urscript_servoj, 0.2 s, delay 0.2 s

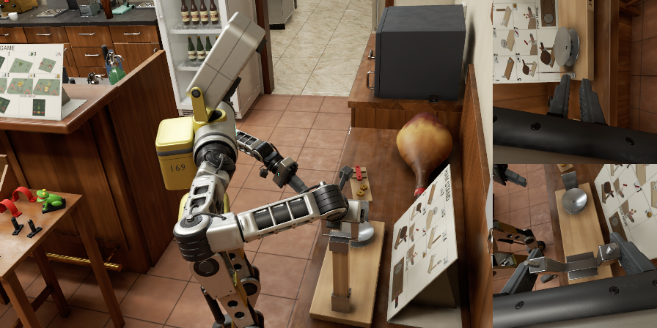R joints 62 101 -53 107 -44 76 -63, 355 -363 343, 25 64 -73, 93 -36 0, 92. L joints -10 48 -40 138 13 -34 106, 317 63 125, 59 -65 -47, -31 36 -88, 15. Torso joints 472. Base. Camera 156 -1327 1122, -2 85 -53, 99 -5 -11
servoj([1.0736, 1.7708, -0.9234, 1.8754, -0.7670, 1.3182, -1.0992]) # right
rq_move(42) # right
servoj([-0.1695, 0.8464, -0.6906, 2.4039, 0.2214, -0.5943, 1.8532]) # left
rq_move(221) # left
set_torso([0.472])
set_base([0.000, 0.000, 0.0000])

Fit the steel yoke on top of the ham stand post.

servoj([1.0620, 1.7781, -0.9460, 1.8823, -0.7658, 1.2931, -1.1225]) # right
rq_move(66) # right
servoj([-0.1708, 0.8471, -0.6900, 2.4040, 0.2211, -0.5928, 1.8534]) # left
set_base([0.000, 0.000, -0.0001])
